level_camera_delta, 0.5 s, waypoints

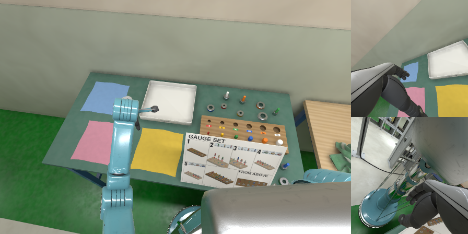R 392 862 84, 0 100 0, -87 0 -50, 39, tips 15 20 124, 21 74 125, 4 74 125. L -184 643 396, 0 100 0, 45 0 -90, 96, tips 15 12 123, 21 -106 124, 4 -106 125. Base. Camera 1834, -2 86 52, 100 2 0

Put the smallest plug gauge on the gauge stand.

R499500500500500500501t500500500i500500500m500500500 L499500500500500500500 B488415557
